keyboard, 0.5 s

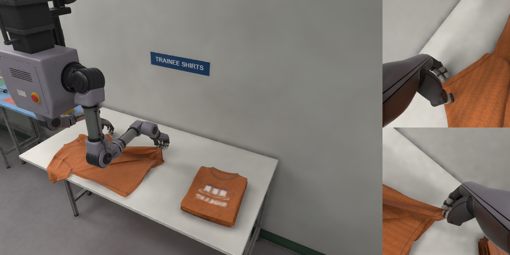R -172 982 1326, 0 100 0, 46 0 89, 0, tips 14 45 121, 21 58 125, 5 59 125, -11 53 122, -30 54 109. L -576 1080 1603, -4 100 -3, -80 -5 -59, 42, tips 15 -18 124, 23 -75 125, 5 -76 125, -13 -76 122, -34 -76 110. Base. Camera 1900, 1 53 85, 100 -2 0

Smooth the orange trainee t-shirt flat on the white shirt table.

L> f10 index 0 -1 0 middle 0 -1 0
